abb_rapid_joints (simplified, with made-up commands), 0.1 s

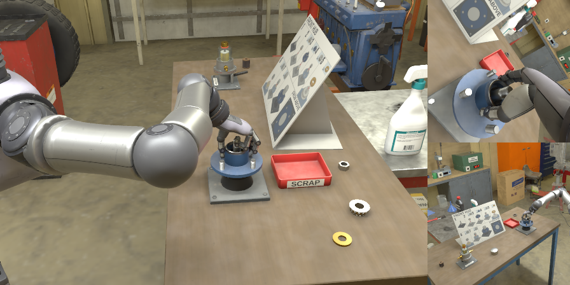R joints 127 72 54 127 62 77 -94, 463 -242 95, -1 3 -100, 88 -47 -2, 50, tips 14 8 105, 20 70 105, 5 71 105, -9 37 47. Torso joints 741. Base. Camera -87 -842 619, 54 66 -52, 77 -64 -3
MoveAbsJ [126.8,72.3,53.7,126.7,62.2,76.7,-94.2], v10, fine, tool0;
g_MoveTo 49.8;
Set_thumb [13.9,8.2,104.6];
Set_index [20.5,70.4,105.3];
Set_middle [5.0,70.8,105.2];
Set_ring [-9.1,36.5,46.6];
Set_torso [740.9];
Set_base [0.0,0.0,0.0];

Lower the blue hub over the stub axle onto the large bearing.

MoveAbsJ [127.0,72.4,53.7,126.6,62.7,76.8,-94.5], v20, fine, tool0;
g_MoveTo 42.9;
Set_thumb [13.9,7.2,104.6];
Set_index [20.5,71.4,105.3];
Set_middle [5.0,71.8,105.2];
Set_ring [-9.2,36.6,46.6];
Set_base [0.0,0.1,0.0];
